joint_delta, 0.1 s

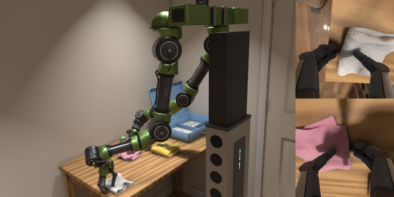R joints -19 24 47 49 -63 89, 550 35 19, 0 9 -100, 0 -100 -9, 41, tips 0 -30 145, 12 29 146, -12 28 147. L joints 51 1 78 34 -110 48, 333 427 19, 4 -8 -100, 12 -99 9, 38, tips 0 28 145, 12 -27 146, -12 -27 146. Torso joints 769. Base. Camera -679 1142 782, 68 -70 -24, -72 -69 -5

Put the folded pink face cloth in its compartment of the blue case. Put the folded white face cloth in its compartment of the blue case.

R498502496502503499474t500518495i500486497m500486497 L499497502502501500474t500482494i500514496m500514496 B500500500
